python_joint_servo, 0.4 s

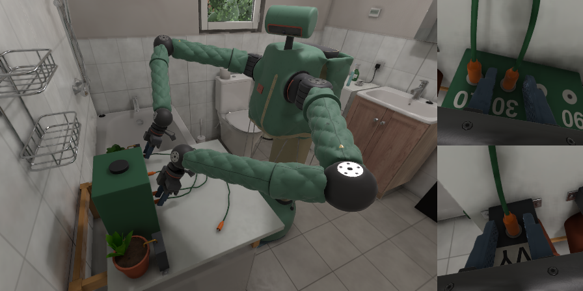R joints 104 26 -120 109 -119 61 -85, 799 -11 859, 50 1 -87, -1 100 0, 34. L joints 90 58 -103 115 -125 63 -113, 796 297 860, 51 0 -86, 0 100 0, 34. Torso joints 617. Base. Camera 826 882 1511, -34 -74 -58, -91 40 3
right.servo_j([1.808, 0.447, -2.094, 1.897, -2.085, 1.071, -1.490])
right.gripper.move(0.034)
left.servo_j([1.567, 1.020, -1.805, 2.005, -2.186, 1.097, -1.967])
left.gripper.move(0.034)
torso.move(0.617)
base.move(0.000, 0.000, 0.000)

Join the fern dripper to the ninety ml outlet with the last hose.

right.servo_j([1.828, 0.453, -2.084, 1.919, -2.066, 1.090, -1.486])
left.servo_j([1.582, 1.032, -1.796, 2.025, -2.170, 1.115, -1.973])
